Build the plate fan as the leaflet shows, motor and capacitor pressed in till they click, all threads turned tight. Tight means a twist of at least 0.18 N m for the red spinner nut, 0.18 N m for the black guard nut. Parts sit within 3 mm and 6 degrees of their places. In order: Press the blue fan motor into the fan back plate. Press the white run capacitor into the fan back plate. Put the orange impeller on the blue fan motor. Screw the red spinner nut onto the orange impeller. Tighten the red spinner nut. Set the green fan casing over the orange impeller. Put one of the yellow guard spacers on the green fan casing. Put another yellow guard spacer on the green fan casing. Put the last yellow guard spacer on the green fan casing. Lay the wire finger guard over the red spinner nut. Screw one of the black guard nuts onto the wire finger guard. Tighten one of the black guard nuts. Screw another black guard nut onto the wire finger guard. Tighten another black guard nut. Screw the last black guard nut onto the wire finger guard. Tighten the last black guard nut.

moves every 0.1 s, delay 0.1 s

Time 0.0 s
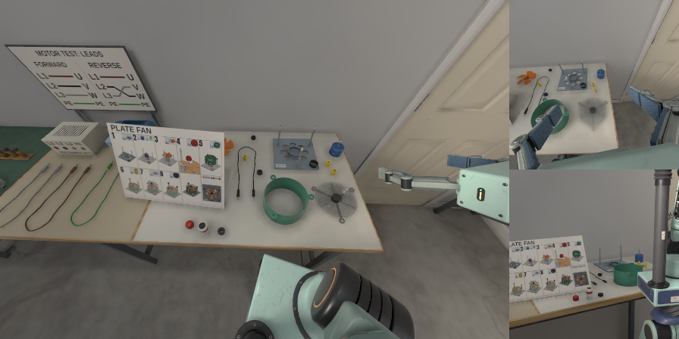C552 R590573310501563578598485511138e516511211

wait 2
R501499501499498497500
R502498503497495493500
R503497506496491489500
R505495508494487485500e512496501
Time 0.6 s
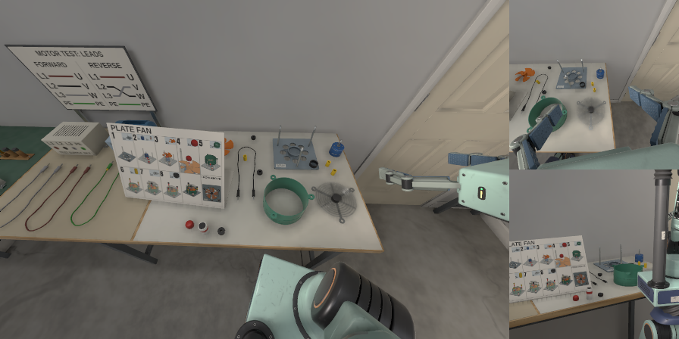C552 R590573311502564577597480515138e516511211

R506493510492484481500e514495502
R507492512491481478500e515494505
R507492514490478476500e517493508
R509493514487475474500e518492512
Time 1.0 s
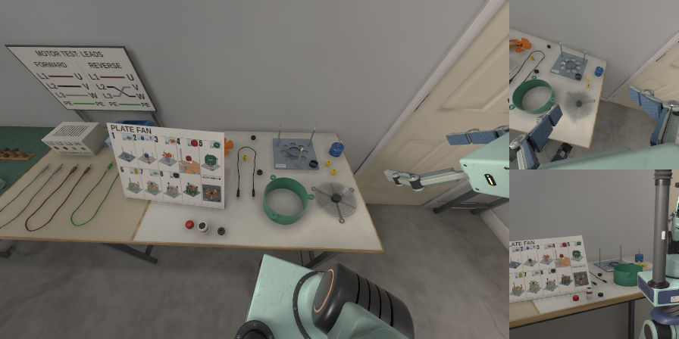C552 R593570315503572569581458540138e522508212

R510496512484474474500e519491516
R513501509481473475500e520489521
R517507503477472477500e521489528
R522513496473472479500e520489534
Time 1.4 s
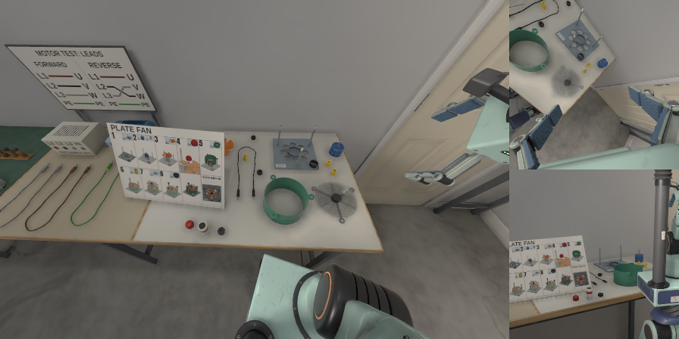C552 R597568320510585552538449577138e531504220

R527515488468473481500e520490540
R531513483465474483500e519492544
R535508482463475485500
R535503486461474486500
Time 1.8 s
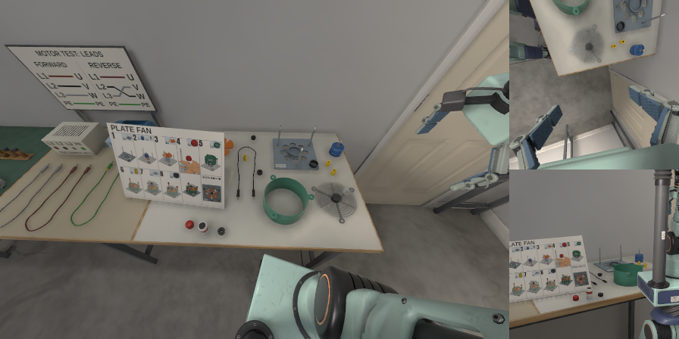C552 R609574316522596515489488599138e540500237

R533500495460471487500
R527501510460467489500
R518507529461461493500
R507519548462454499500e513513553
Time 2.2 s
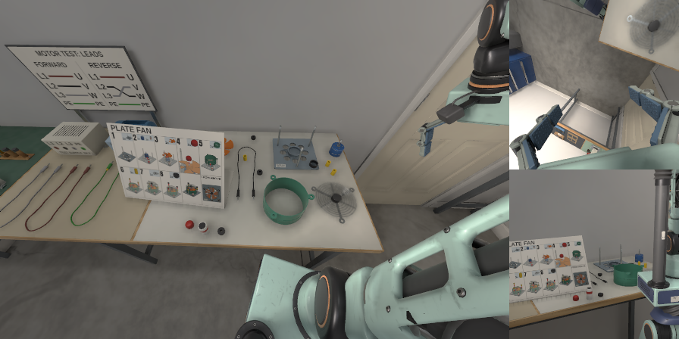C552 R623575315544586473452547574138e546500260

R494532559464451504500e515515548
R484544563467450509500e516517544
R474552563470450512500e516519539
R466557561471450514500e518521536
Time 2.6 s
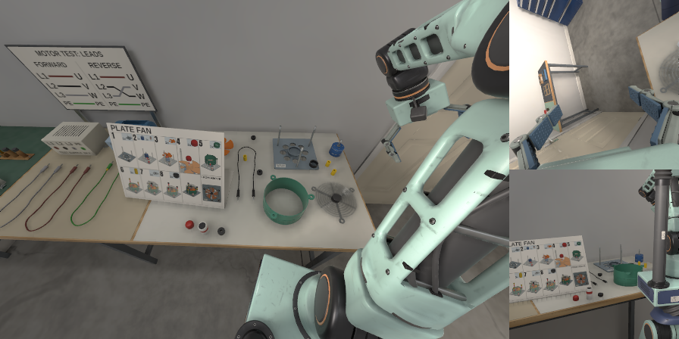C552 R621587339563571469424564492138e553507282

R461557556473452514500e519521532
R456556552476453515500e519522528
R452553547479454515500e519522524
R448549542482456514500e520522521
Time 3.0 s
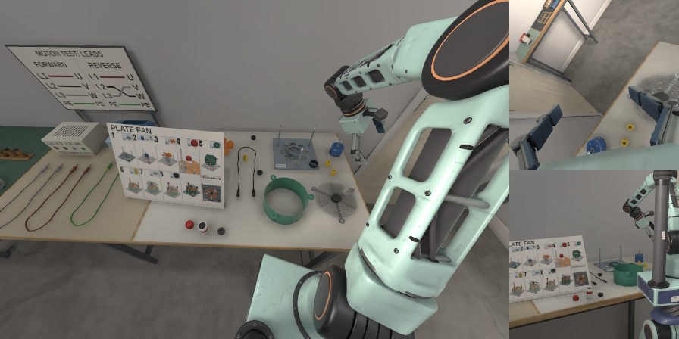C552 R605611364565574485448530420138e561517298

R447542537485459513500e520522518
R447536533487461513500e519522516
R449529529490464512500e519521512
R450524526493467511500e519520510
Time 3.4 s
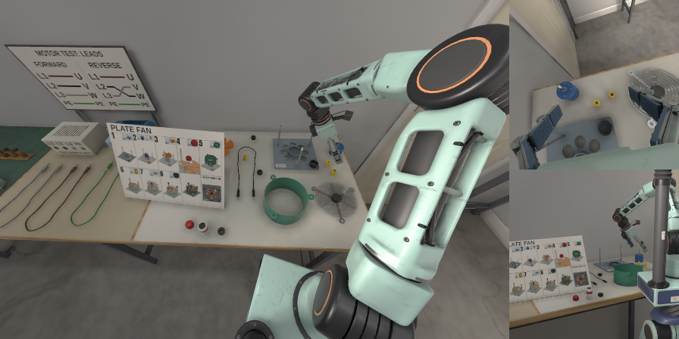C552 R583630381554584503505500400138e569528307

R454517523495470510500e517518508
R458511520497473509500e516516506
R464507516499477508500e514514504
R470505514500481507500e512512503
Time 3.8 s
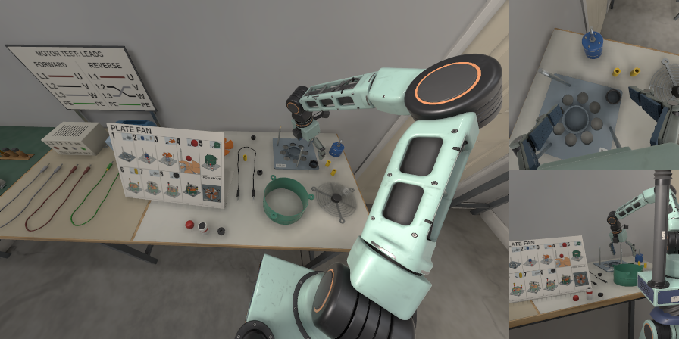C552 R562639392538591516550494413138e576537312

R475502512500484505500e510511502
R481500509501488504500e508509502
R486500506501491503500e507506500
R492500503500495502500e504504500
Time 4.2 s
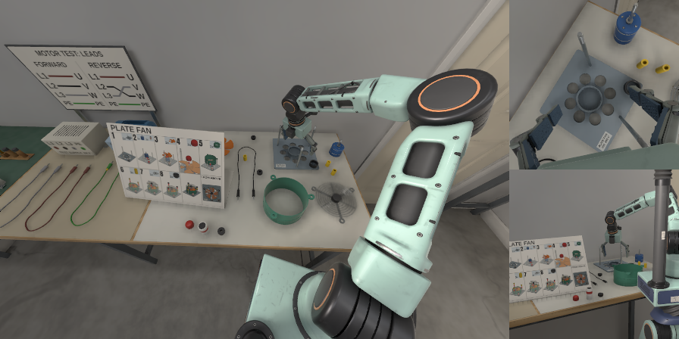C552 R551640397526594524570498428138e580541313

R497500502500498501500
hold
hold
R501511502500500500460
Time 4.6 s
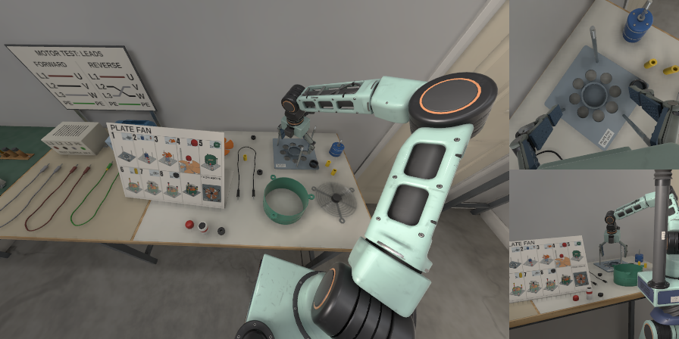C552 R549639398523594525573500432138e581543314

R503521505500500500460
R503523505500500500460
R500517502501500500465
R499509500
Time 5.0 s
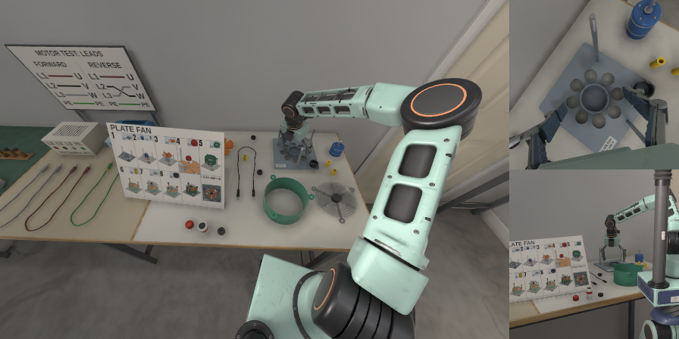C552 R550647399523594525573500432113e580546316

hold
hold
R501500500500500501462
hold
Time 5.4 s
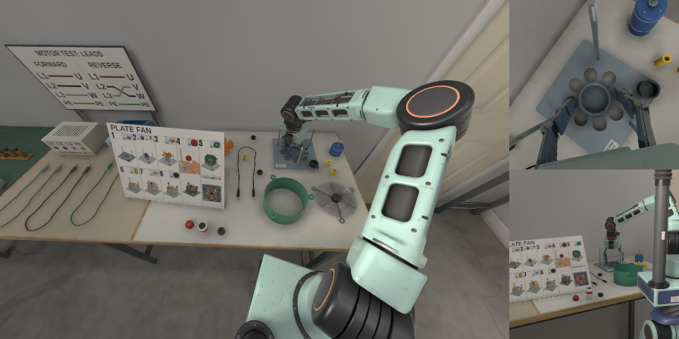C552 R550649400524594526573500432092e580547317

R500500500
hold
hold
hold
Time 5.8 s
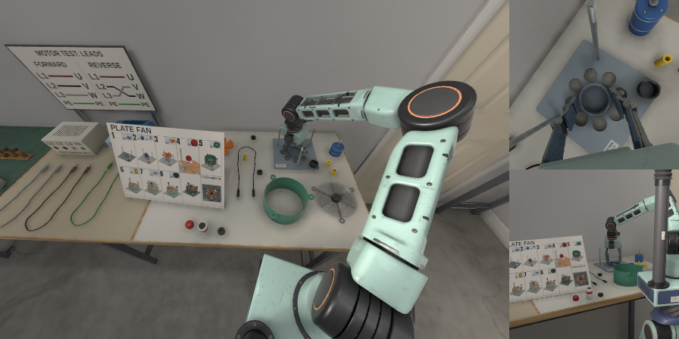C552 R550649400523594526573501432067e581547316

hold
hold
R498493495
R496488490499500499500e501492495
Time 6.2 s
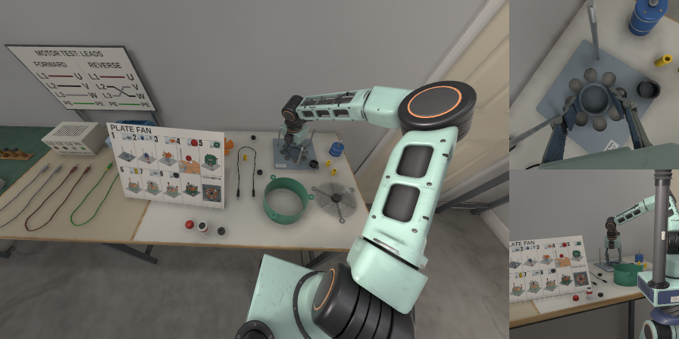C552 R550649399523594526573501432067e581547316

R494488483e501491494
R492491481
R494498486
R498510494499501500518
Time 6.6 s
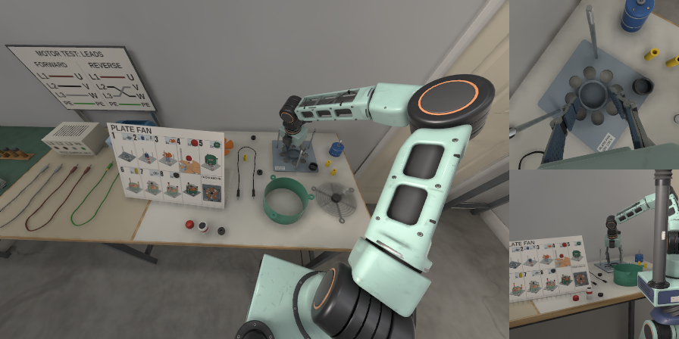C552 R547646393524594526573500432068e581543314

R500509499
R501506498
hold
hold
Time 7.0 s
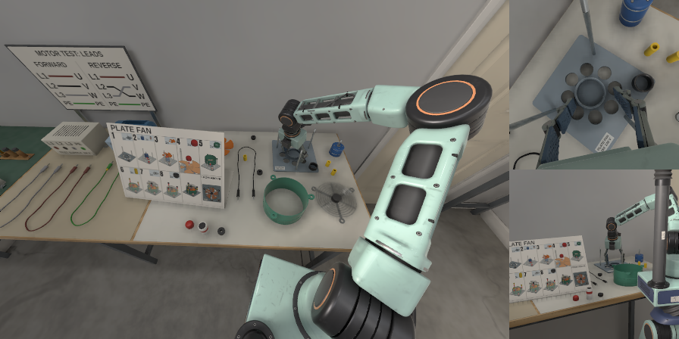C552 R547649392524594525573500432086e581544314

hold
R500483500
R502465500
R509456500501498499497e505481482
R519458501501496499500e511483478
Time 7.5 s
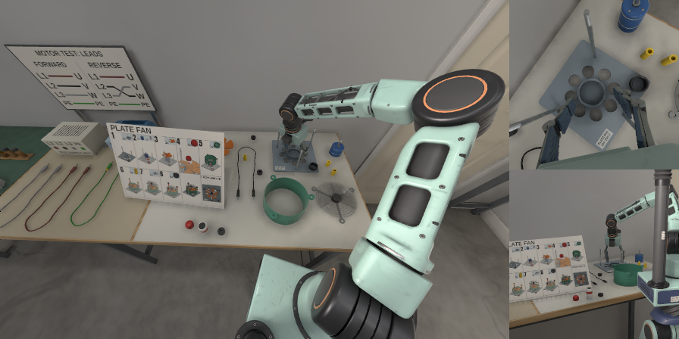C552 R547641392524594525573500432086e581540312

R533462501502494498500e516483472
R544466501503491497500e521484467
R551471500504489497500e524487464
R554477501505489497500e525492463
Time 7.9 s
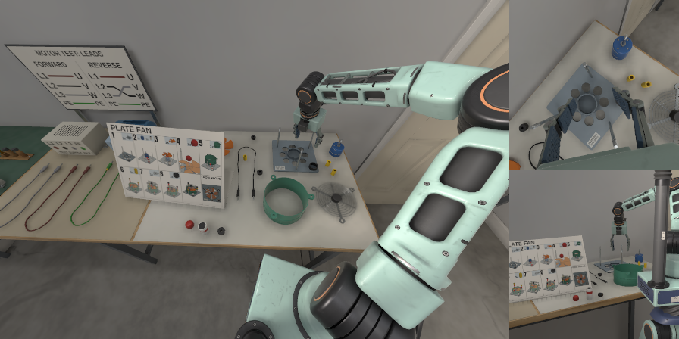C552 R561624392524592530579499439083e588532300

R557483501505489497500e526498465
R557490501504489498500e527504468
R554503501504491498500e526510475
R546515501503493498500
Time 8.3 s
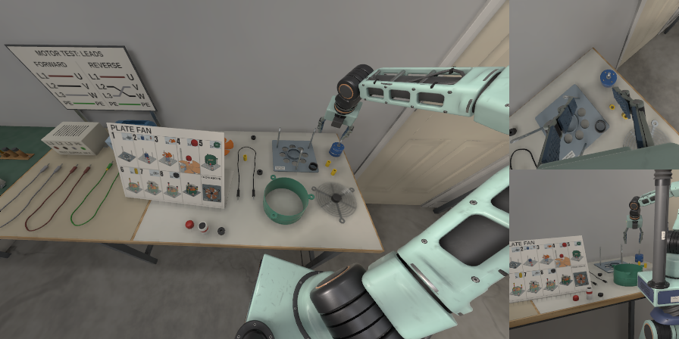C552 R585616392521589540589500454083e599531284

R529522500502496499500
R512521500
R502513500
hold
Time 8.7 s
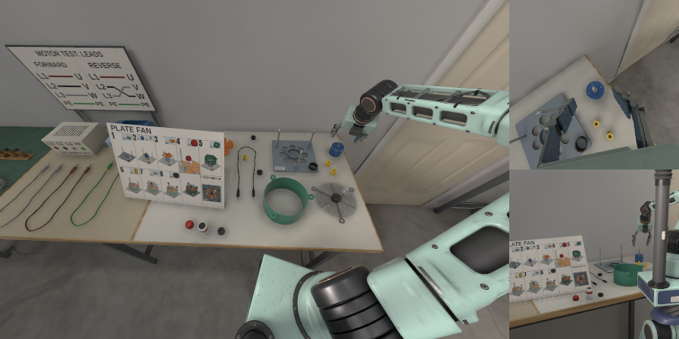C552 R599624393519588544592500460083e606537280

hold
hold
R502515507
R505531513500501500500e506520518
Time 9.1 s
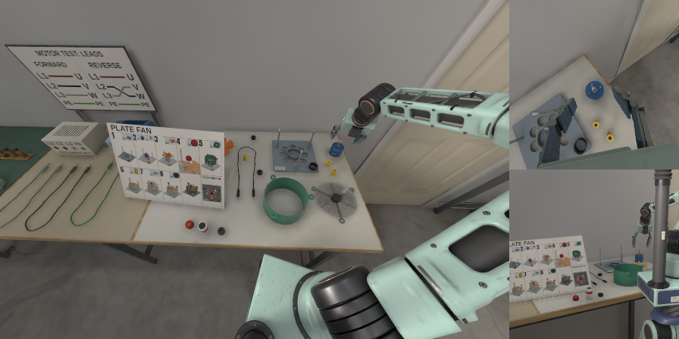C552 R599625393520587544591500459083e606537281

R507539516
R506538515
R504531511
R503523507
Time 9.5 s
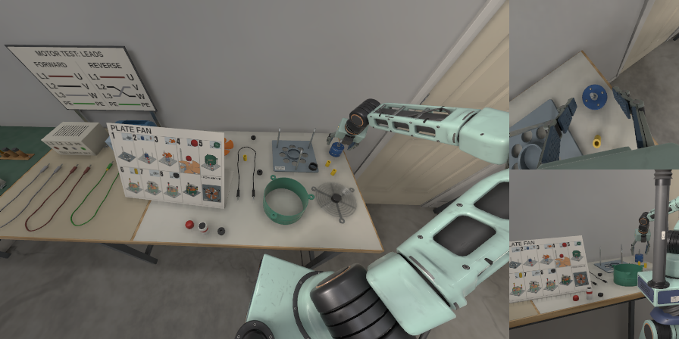C552 R602642399520588544591500459083e608546289

R502512503
hold
hold
R501499500500500500461
hold
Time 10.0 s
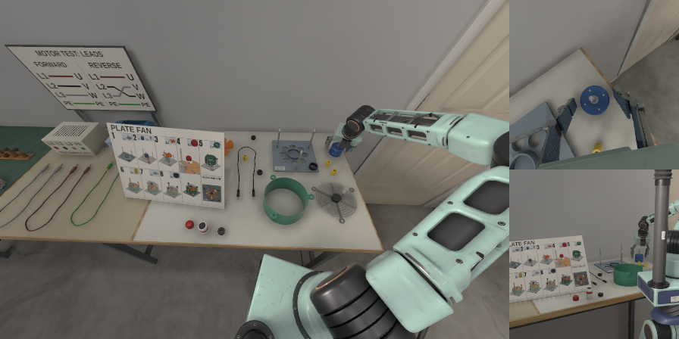C552 R602646401520587544591500459083e608549292

hold
hold
hold
hold
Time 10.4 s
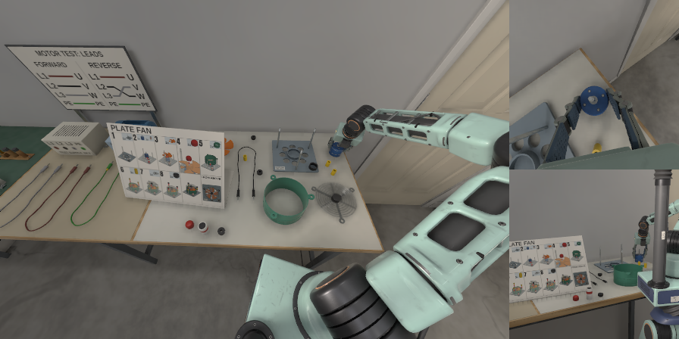C552 R603646401520588544591500459057e608549292

hold
hold
R495487496e500493494
R488474490500501500500e496483489
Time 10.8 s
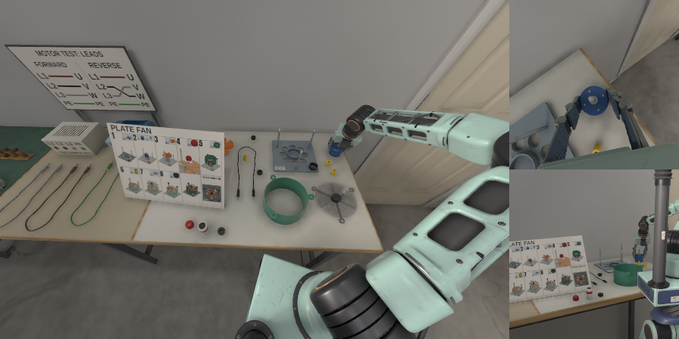C552 R603646401520588544591500459057e608549292

R474469480501504500500e489472487
R461474472500506500500e483468489
R450479472500508500500e476468497
R443484476499509500500e472473507
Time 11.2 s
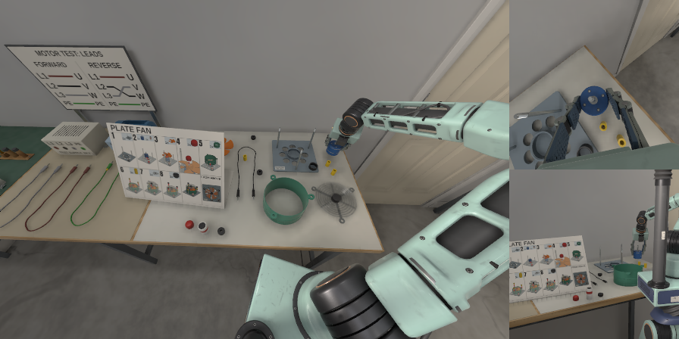C552 R592636393522587543589500454057e604539287

R439489486499509500500e469482519
R437494498500509500500e467493529
R440500513500508500500e467505540
R447506523500506500500e469515544
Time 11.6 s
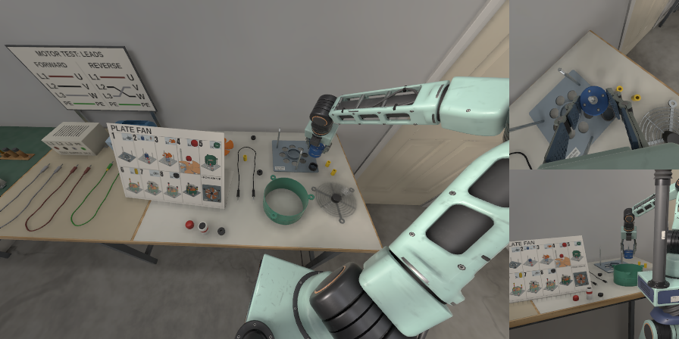C552 R566631387528587539581500442057e591531294

R464513522
R480515516
R493508508
R498502502
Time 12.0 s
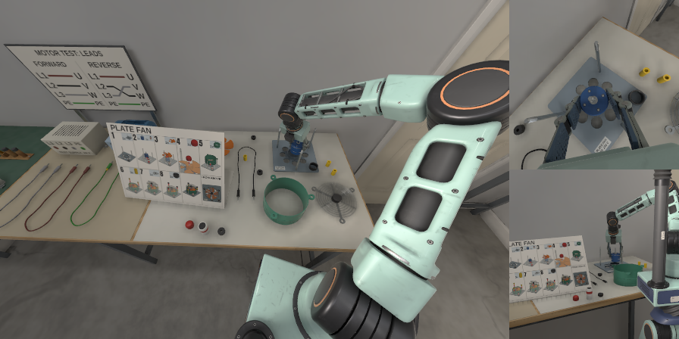C552 R549636395531587537578499437057e581537309

hold
hold
hold
hold
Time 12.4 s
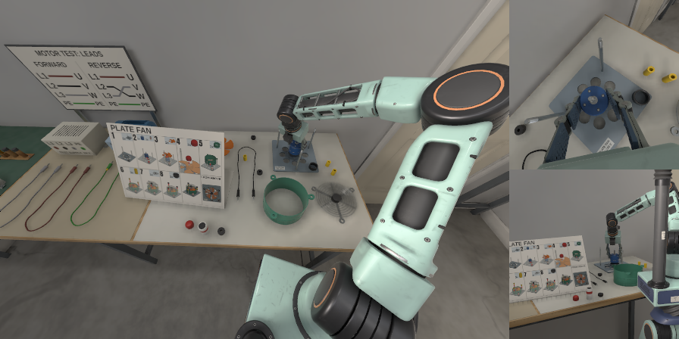C552 R549637396530588538578500438057e581538310

R500497500
hold
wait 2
R500500499
R500502499
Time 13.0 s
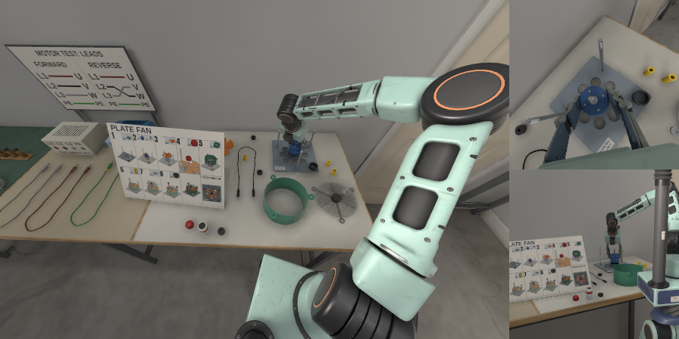C552 R549637396530587538578500438057e581538310

R500504499
R500504499
R499504499
R499504499
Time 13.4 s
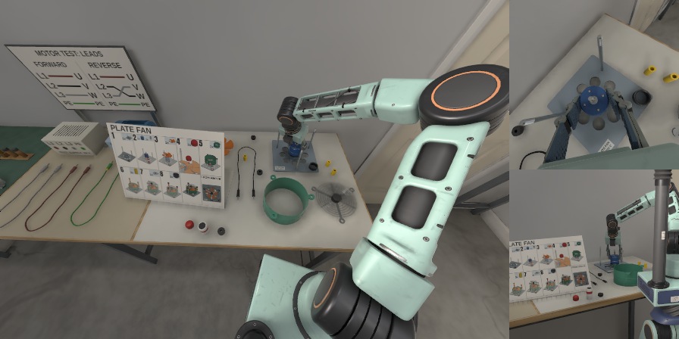C552 R549639396530587538578500438057e581539310

R500504499
R500504499
R499504500
R500505500
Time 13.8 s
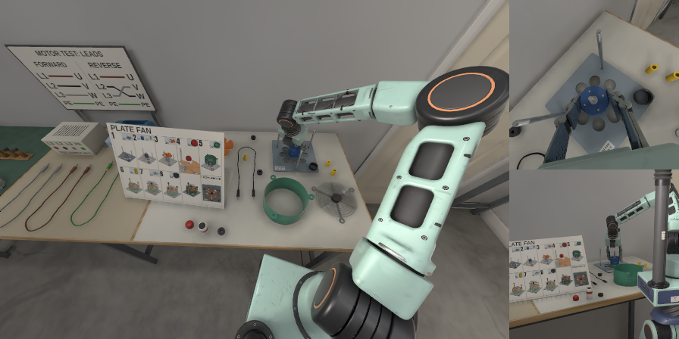C552 R549641396530587538578500438057e581540311

R500504500
R500503499
R499504499
R500506499
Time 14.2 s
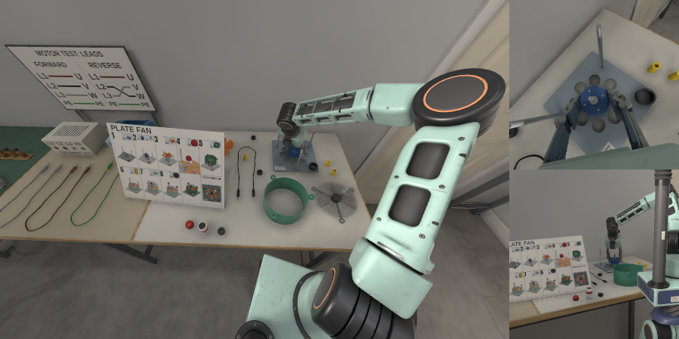C552 R549643396530587538578500438057e580541312

R500508499
R500510499e503508504
R500513499
R500514499
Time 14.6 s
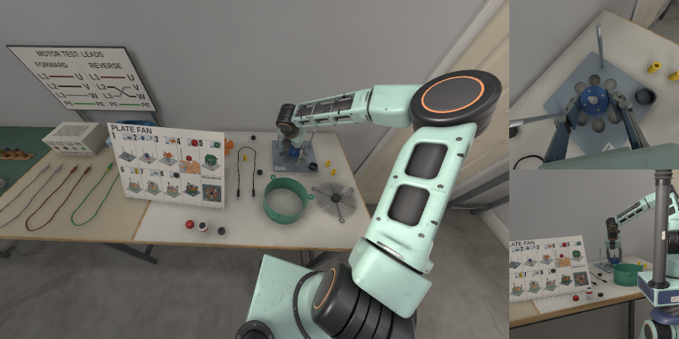C552 R549644397531587539578500438057e580541313

R500514499
hold
hold
R500507499
R500502499498500501513
